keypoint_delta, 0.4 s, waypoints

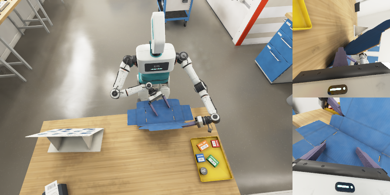R 122 1141 596, 48 54 -69, -82 0 -57, 128. L 258 1093 429, -91 40 -6, -40 -92 -3, 0. Base. Camera 1960, -2 84 54, 100 2 0

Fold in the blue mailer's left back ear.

R498510498500504506500514507 L522517508516535501527539502 B500500500
